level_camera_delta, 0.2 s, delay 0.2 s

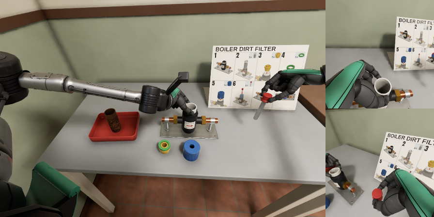R 356 311 393, -59 80 -14, -22 0 97, 10, tips 15 29 124, 15 64 125, 7 45 62, -10 43 56, -22 42 51. L 89 366 408, 67 74 5, 8 0 -100, 26, tips 15 -18 125, 15 -73 125, 6 -45 63, -10 -42 56, -22 -42 51. Base. Head 27 38. Camera 504, -3 67 74, 100 4 0

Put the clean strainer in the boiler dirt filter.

R500499500500500500490t501512497i502488497m500500500r500499500l501500500 L500504500500500500486t501497500i500503500m500501501r500500500l500500500 B500500500
